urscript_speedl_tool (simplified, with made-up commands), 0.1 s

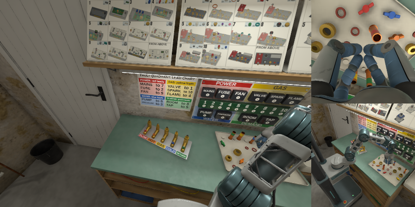R 646 615 363, 0 100 -1, -90 0 44, 12, tips 0 -16 157, 14 0 156, 0 15 157, -14 0 156. Base. Camera 735, 0 61 79, 100 0 0

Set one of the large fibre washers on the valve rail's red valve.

speedl(in_tool([-0.028, -0.081, 0.150, -0.02, -0.04, -0.06]), a=5)
rq_move(231)
set_thumb([0.000, 0.000, 0.000])
set_index([0.000, 0.000, 0.000])
set_middle([0.000, 0.000, 0.000])
set_ring([0.000, 0.000, 0.000])
set_base([0.000, 0.000, 0.00])
